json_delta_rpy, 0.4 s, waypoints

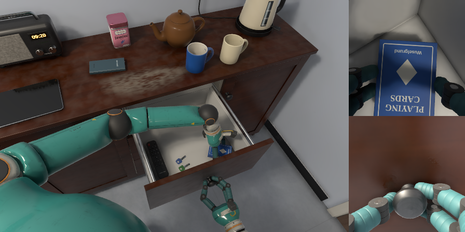R 410 -180 84, 71 70 -11, 70 -71 0, 13, tips 0 -16 144, 12 16 144, -12 11 147. L 572 -177 39, 5 -36 -93, -99 -16 1, 60, tips 0 38 145, 12 -39 147, -12 -40 146. Camera 111 -139 862, 54 20 -82, 39 -92 4

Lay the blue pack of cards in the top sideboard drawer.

{"right": {"position": {"x": -2.7, "y": -2.5, "z": 1.0}, "rotation": {"roll": -0.1, "pitch": 0.1, "yaw": -0.1}, "grip": 0.00, "thumb": {"thumb_x": 0.0, "thumb_y": 22.4, "thumb_z": -11.1}, "index": {"index_x": 0.0, "index_y": -12.6, "index_z": -4.6}, "middle": {"middle_x": 0.0, "middle_y": -22.1, "middle_z": -10.6}}, "left": {"position": {"x": 0.2, "y": -7.3, "z": -5.5}, "grip": 0.36, "thumb": {"thumb_x": 0.0, "thumb_y": -19.8, "thumb_z": -4.1}, "index": {"index_x": 0.0, "index_y": 16.8, "index_z": -2.3}, "middle": {"middle_x": 0.0, "middle_y": 16.5, "middle_z": -2.1}}}
